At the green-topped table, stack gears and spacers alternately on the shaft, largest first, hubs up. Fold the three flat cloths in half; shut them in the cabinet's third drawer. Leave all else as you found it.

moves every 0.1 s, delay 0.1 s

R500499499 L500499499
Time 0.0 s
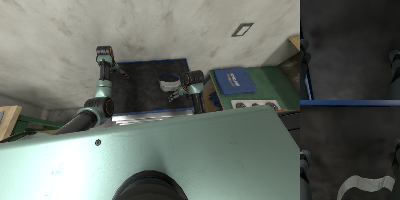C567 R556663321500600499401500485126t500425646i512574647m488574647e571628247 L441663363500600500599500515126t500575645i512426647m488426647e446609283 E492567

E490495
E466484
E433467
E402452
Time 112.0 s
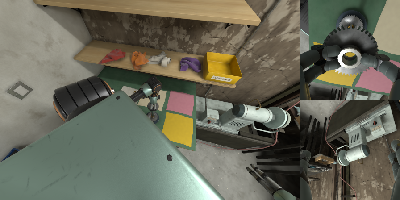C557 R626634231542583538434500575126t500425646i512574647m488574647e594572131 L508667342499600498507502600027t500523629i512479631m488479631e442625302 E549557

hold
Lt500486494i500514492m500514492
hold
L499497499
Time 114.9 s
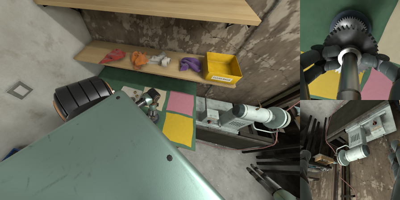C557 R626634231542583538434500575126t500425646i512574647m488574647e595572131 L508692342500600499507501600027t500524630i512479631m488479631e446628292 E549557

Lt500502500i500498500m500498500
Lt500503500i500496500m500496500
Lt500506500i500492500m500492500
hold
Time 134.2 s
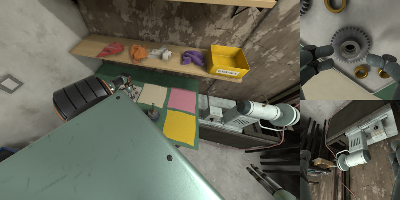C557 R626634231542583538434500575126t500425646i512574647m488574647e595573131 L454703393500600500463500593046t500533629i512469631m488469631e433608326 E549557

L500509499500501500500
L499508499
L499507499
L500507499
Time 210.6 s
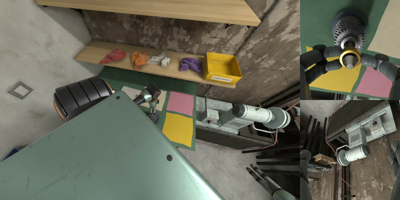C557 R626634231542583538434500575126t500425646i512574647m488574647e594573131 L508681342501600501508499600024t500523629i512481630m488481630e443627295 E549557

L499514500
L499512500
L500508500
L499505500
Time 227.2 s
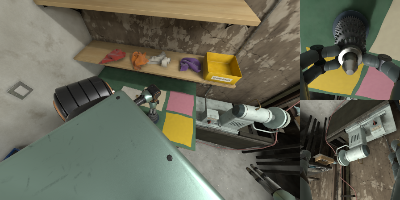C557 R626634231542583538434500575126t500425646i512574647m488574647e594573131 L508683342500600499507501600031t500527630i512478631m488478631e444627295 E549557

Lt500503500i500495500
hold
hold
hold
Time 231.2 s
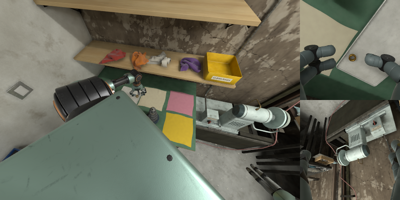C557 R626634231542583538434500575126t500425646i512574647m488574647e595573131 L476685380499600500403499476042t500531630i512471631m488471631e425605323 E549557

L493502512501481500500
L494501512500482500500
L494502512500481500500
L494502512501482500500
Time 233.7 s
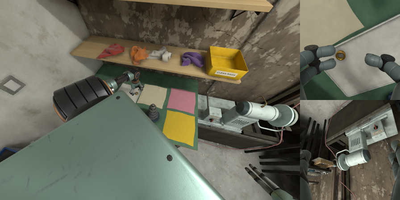C557 R626636231542583538434500575126t500425646i512574647m488574647e591578130 L472688389499600500424500435042t500531630i512471631m488471631e430606326 E549557

R500518499e501519500 L500519499e500520500
R500520499e500521500 L500519499e501521500
R499519499e501520500 L499518500e500520501
R499520499e500521500 L499519500e500521501
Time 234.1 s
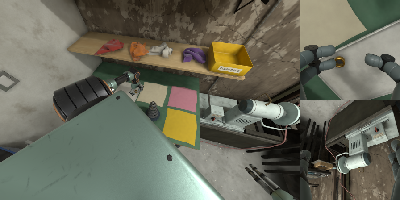C557 R626635231542583538434500575126t500425646i512574647m488574647e592578130 L472688389499600500424500435042t500531630i512471631m488471631e430606326 E549557

R499519499e502517500 L499519499e500521500
R500515499e510503501 L500515499e498518501
R499509499e512494501 L499509499e498512502
Re506495501
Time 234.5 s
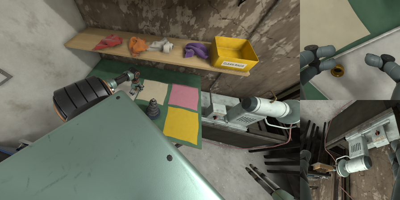C557 R626634231542582538434500575126t500425646i512574647m488574647e594575131 L473687389499600500424500435042t500531630i512471631m488471631e430606326 E549557

hold
hold
L500500499
hold
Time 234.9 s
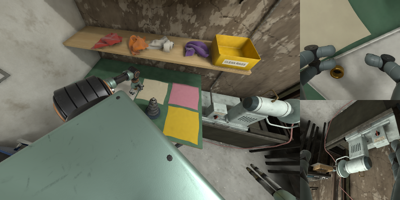C557 R626634231542583538434500575126t500425646i512574647m488574647e595572131 L472686389499600500424500435042t500531630i512471631m488471631e429605326 E549557

L498500503500497500500
L495502513500490500500
L492503522500484499500
L491504525500482499500
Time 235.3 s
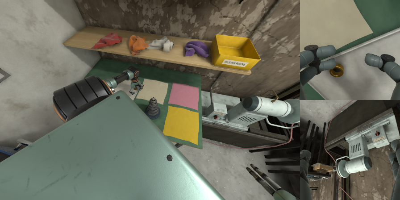C557 R626634231542583538434500575126t500425646i512574647m488574647e595572131 L471687392499600500429500430042t500531630i512471631m488471631e431605328 E549557

L491504525500481500500
L491503524500481500500
L492502520501484500500
L495501510501492500500
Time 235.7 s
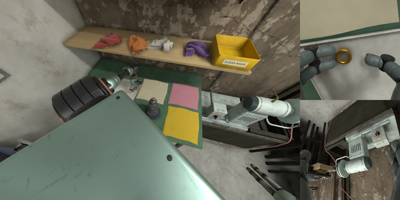C557 R626634231542583538434500575126t500425646i512574647m488574647e595572131 L468689403500600499451499413042t500531630i512471631m488471631e440606333 E549557

hold
L499499499
hold
L500501499
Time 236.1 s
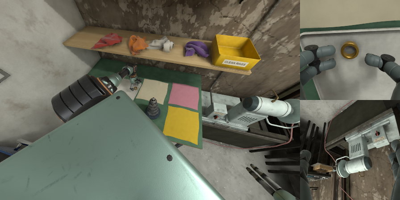C557 R626634231542583538434500575126t500425646i512574647m488574647e595572131 L467689406500600500458500409042t500531630i512471631m488471631e442605334 E549557

L500507499500499501500
L499511499
L499510500
L499508500
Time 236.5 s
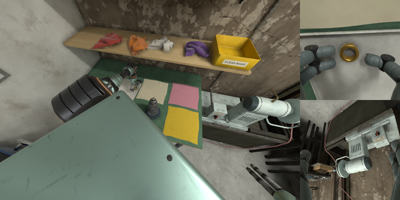C557 R626634231542583538434500575126t500425646i512574647m488574647e595572131 L466692406500600500459499409042t500531630i512471631m488471631e445606334 E549557

L500507499
L500505499
hold
Lm500499500
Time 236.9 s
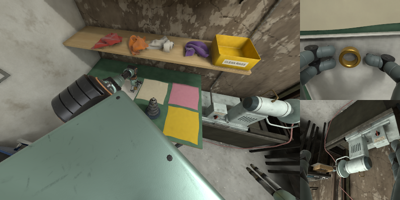C557 R626634231542583538434500575126t500425646i512574647m488574647e595572131 L467695406500600500458500409042t500531630i512472630m488472631e448607335 E549557

Li500499500
hold
Lt500494500i500505500m500505500
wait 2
L499500499t500497500i500504500m500505500
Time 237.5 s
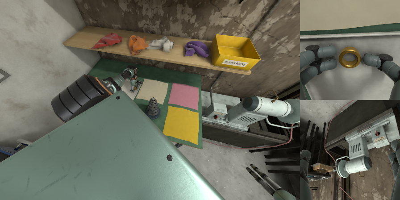C557 R626634231542583538434500575126t500425646i512574647m488574647e595572131 L466695406500600500458500409035t500527629i512474630m488474630e447607335 E549557

Li500504500m500504500
Lt500498500i500504500m500504500
Lt500497500i500504500m500504500
Lt500497500i500504500m500504500
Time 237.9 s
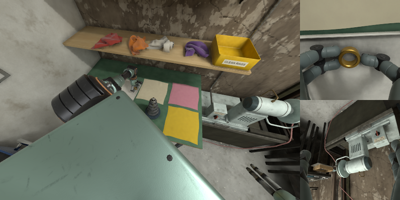C557 R626634231542583538434500575126t500425646i512574647m488574647e595572131 L466696406499600500458500409028t500524629i512479630m488479630e448607335 E549557

Lt500501500i500500501m500500501
Lt500499499i500501500m500501500
Lt500497498i500502499m500502499
Lt500495498i500503499m500503499
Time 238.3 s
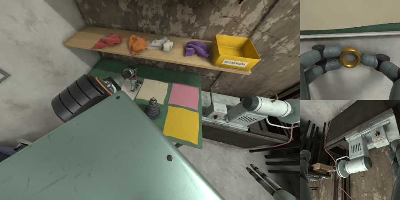C557 R626634231542583538434500575126t500425646i512574647m488574647e595572131 L466695406499600500458500409026t500524629i512480630m488481630e448607335 E549557

hold
Lt500495499i500504499m500504499
hold
hold
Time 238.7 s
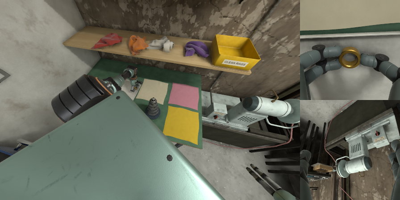C557 R626634231542583538434500575126t500425646i512574647m488574647e595572131 L466696406500600500458500409024t500522629i512481630m488481630e447607335 E549557

L500497499t500495498
L500493499
L499488500
L499485500
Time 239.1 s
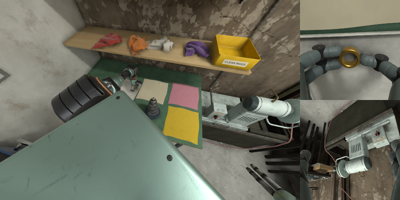C557 R626634231542583538434500575126t500425646i512574647m488574647e595572130 L466694406499600500458500409024t500522629i512481631m488481631e446607334 E549557

L500485498500503500500
L500487497500506500500
L502488492500510499500
L504489487500513499500
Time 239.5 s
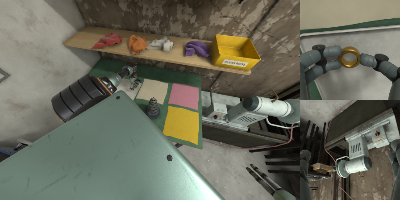C557 R626634231542583538434500575126t500425646i512574647m488574647e595572131 L467688405499600500453500412024t500522629i512481631m488481631e442605334 E549557

L504490483500513500500
L505493480500511500500
L505495480500509499500
L505497483500508499500
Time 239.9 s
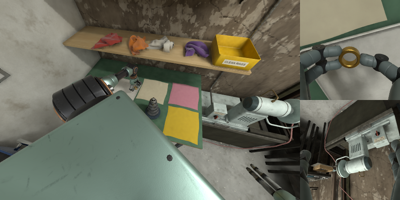C557 R626634231542583538434500575126t500425646i512574647m488574647e595572131 L469685397500600501437500422024t500522629i512481631m488481631e433604330 E549557

L504498487499506500500
L502499490499504500500t500496499i500505498m500505498
L501499494
hold
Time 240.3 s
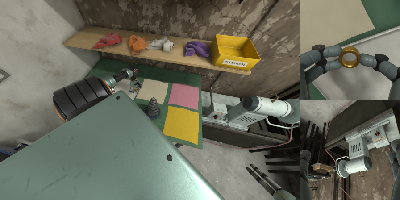C557 R626634231542583538434500575126t500425646i512574647m488574647e595572131 L471685392500600500431500428024t500522629i512481631m488481631e429603328 E549557

hold
hold
R500498499e500498500 L499497500
R500493499e500493500 L499492500e500494500
R499486499e500486500 L500486499e501487500
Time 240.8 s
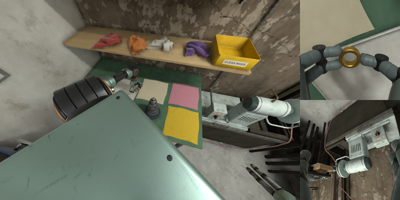C557 R626634231542583538434500575126t500425646i512574647m488574647e595572131 L470684392500600500431500427024t500522629i512481631m488481631e429603328 E549557

R499479498e504473501 L500480499e500481500
R499475498e511457503 L499475499e498477500
R499474498e512454504 L499473499e497476501
R500475499e507465503 L500475499e499477500
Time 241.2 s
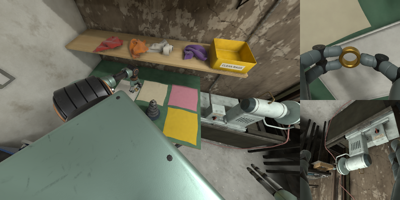C557 R626633231542582538434500575126t500425646i512574647m488574647e598567131 L470683392500600500431500427024t500522629i512481631m488481631e428603328 E549557

R500478499e500479500 L500479499e500480500
R500480498e498484499 L500480499e501481500
R499478498e500479500 L499477499e500479500
R499478498e501477500 L499477499e500479500
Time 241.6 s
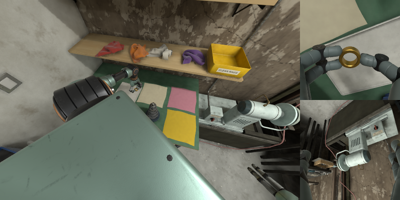C557 R626632231542583538434500575126t500425646i512574647m488574647e599564132 L471683392500600500431500427024t500522629i512481631m488481631e428602328 E549557

R499478498e499482499 L500478499e501480500
R500479498e498483499 L500479499e501480500
R500479499e497485499 L499479499e501480500
R499483499e490500497 L499482499e502482499
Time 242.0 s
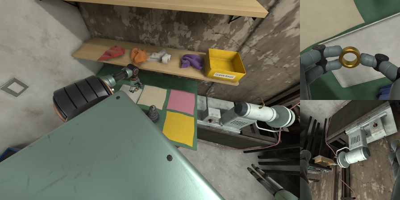C557 R626632231542583537434500575126t500425646i512574647m488574647e599565132 L471683392500600500431500427024t500522629i512481631m488481631e428603328 E549557

R499488499e487509496 L500488499e503488499
Re493506498
hold
hold
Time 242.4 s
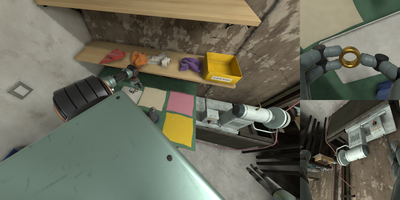C557 R626634231542583538434500575126t500425646i512574647m488574647e595572131 L471685392501600500431500427024t500522629i512481631m488481631e429604328 E549557

hold
hold
L500496496501502500500
R499499498 L502493493501503500500
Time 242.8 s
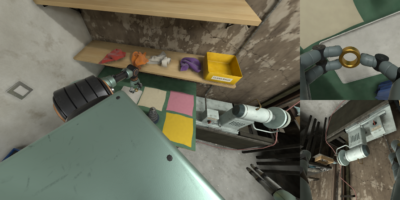C557 R626634231542583538434500575126t500425646i512574647m488574647e595572130 L471685392500600500431500427024t500522629i512481631m488481631e429603328 E549557

L504490491500505500500
L506489488499506500500
L509486485500508500500
L510484482500510500500
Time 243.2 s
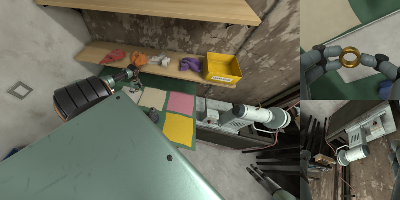C557 R626634231542583538434500575126t500425646i512574647m488574647e595572131 L473681389500600500426500433024t500522629i512481631m488481631e426601328 E549557

L512483478500512500500
L514482475500514500500
L516483474500514500500
L517485474499514500500
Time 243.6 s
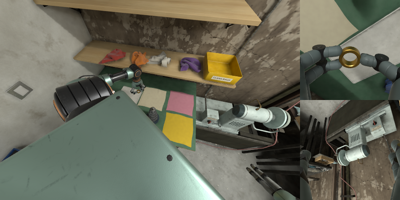C557 R626634231542583538434500575126t500425646i512574647m488574647e595572131 L478674380500600501415500447024t500522629i512481631m488481631e421597327 E549557

L517489473499515500500
L518493473500515500500
L518496474500513500500
L519498474500512500500
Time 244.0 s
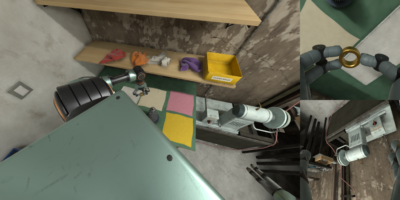C557 R626634231542583538434500575126t500425646i512574647m488574647e595572131 L486670368500600501406500467024t500522629i512481631m488481631e420599325 E549557

L520499474500512500500
L520500474499512499500
L520500474499512499500
L520500474500512500500
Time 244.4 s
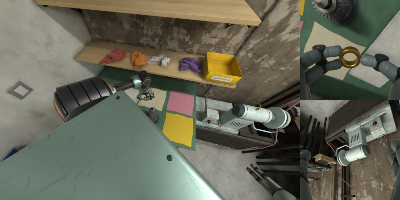C557 R626634231542583538434500575126t500425646i512574647m488574647e595572131 L495670357500600500401500485024t500522629i512481631m488481631e426610317 E549557

L518500477500510500500
L516500481500508500500
L513500484500507500500
L511500486500506500500
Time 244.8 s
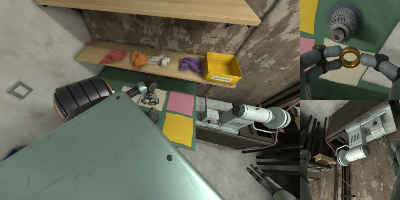C557 R626634231542583538434500575126t500425646i512574647m488574647e595572131 L503670347500600500400500501024t500522629i512481631m488481631e435621306 E549557

L508501489500505500500
L505501493500503500500
L502500496
hold
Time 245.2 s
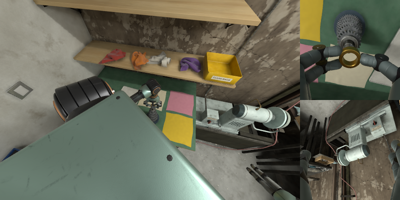C557 R626634231542583538434500575126t500425646i512574647m488574647e595572131 L507670343500600500400500509024t500522629i512481631m488481631e441625300 E549557

hold
hold
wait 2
L498499500
hold
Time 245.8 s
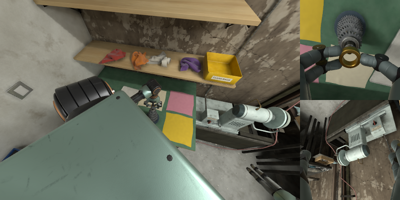C557 R626634231542583538434500575126t500425646i512574647m488574647e595572131 L508671342500600500400500509024t500522629i512481631m488481631e442625300 E549557

hold
L499500500
hold
L499501500
L499503499
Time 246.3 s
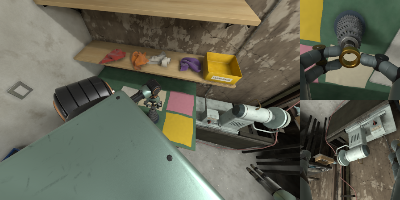C557 R626634231542583538434500575126t500425646i512574647m488574647e595572131 L507671343500600500400500509024t500522629i512481631m488481631e441625300 E549557

L499505499
L500506499
L500506500
L499506500500501499500
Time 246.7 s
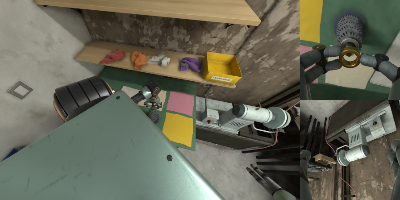C557 R626634231542583538434500575126t500425646i512574647m488574647e595572131 L508673342500600500400500509024t500522629i512481631m488481631e442626299 E549557

L499506500
L499507499
L499506499t500496499i500505497m500505497
L499505499
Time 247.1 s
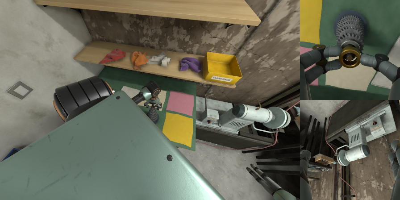C557 R626634231542583538434500575126t500425646i512574647m488574647e595572131 L508676342501600500400501510024t500522629i512481631m488481631e442626297 E549557

L499504500
L499504500
L499503500
L499503500
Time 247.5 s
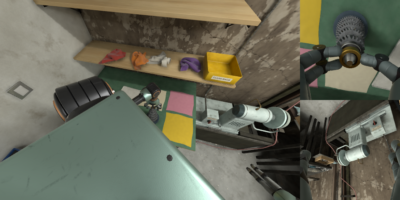C557 R626634231542583538434500575126t500425646i512574647m488574647e595572131 L508679342501600500400501510024t500523630i512481630m488482630e443626296 E549557

L499503500
hold
hold
Lt500497499i500504498m500503498
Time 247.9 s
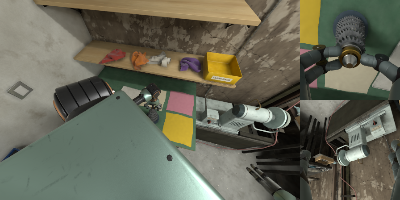C557 R626634231542583538434500575126t500425646i512574647m488574647e595572131 L508680343501600500400501510024t500523630i512481630m488482630e443627296 E549557

Lt500499500i500501500m500501500
Lt500501500i500499500m500499500
Lt500502500i500498500m500498500
Lt500504500i500496500m500497500
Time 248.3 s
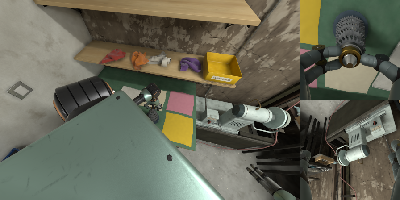C557 R626634231542583538434500575126t500425646i512574647m488574647e595572131 L508680343501600500400501510026t500523630i512480630m488481630e443627296 E549557

Lt500505501i500495500m500496500
Lt500509501i500490500m500490500
Lt500506501
Lt500504500
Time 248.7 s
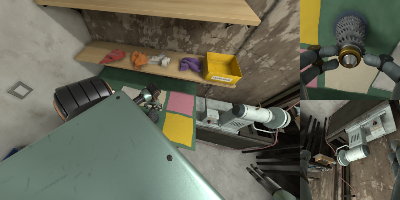C557 R626634231542583538434500575126t500425646i512574647m488574647e595572131 L508680343501600500400501510039t500530631i512473631m488474631e443627296 E549557

Lt500501499
Lt500500499
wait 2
L499489499
L499478499
